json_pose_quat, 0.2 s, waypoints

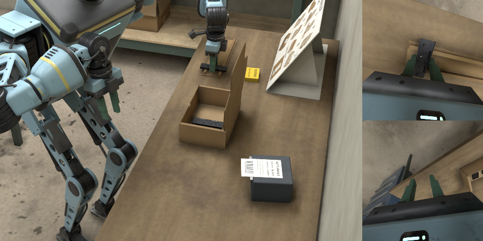R 414 -215 174, 20 0 -98, 0 100 0, 35. L 357 386 23, -1 0 -100, -39 92 0, 33. Base. Camera 1385 -1112 1119, -50 63 -60, 78 62 0
{"right": {"position": [0.414, -0.215, 0.174], "rotation": [0.102, 0.001, 0.995, 0.000], "gripper": 0.035}, "left": {"position": [0.357, 0.386, 0.023], "rotation": [0.004, 0.201, -0.980, 0.000], "gripper": 0.033}, "base": [0.000, 0.000, 0.000]}

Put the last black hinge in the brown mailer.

{"right": {"rotation": [0.103, 0.001, 0.995, -0.002]}, "left": {"position": [0.359, 0.381, 0.054], "rotation": [0.004, 0.200, -0.980, -0.004], "gripper": 0.022}}
